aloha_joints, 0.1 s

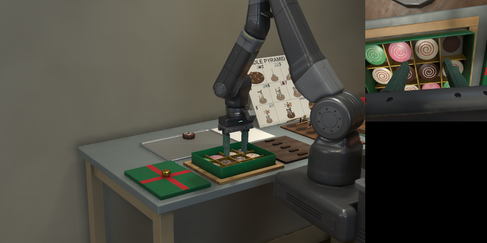R joints -27 39 112 0 29 21, 414 107 77, 0 0 -100, -10 99 0, 59. Torso joints 536. Base. Camera -1036 982 685, 87 -41 -29, -43 -90 -1
[-0.471, 0.687, 1.952, -0.001, 0.501, 0.372, 0.54, 0.536, 0.000, 0.000, 0.000]

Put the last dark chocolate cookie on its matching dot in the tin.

[-0.418, 0.716, 1.832, -0.002, 0.592, 0.400, 0.58, 0.536, 0.000, 0.000, 0.000]
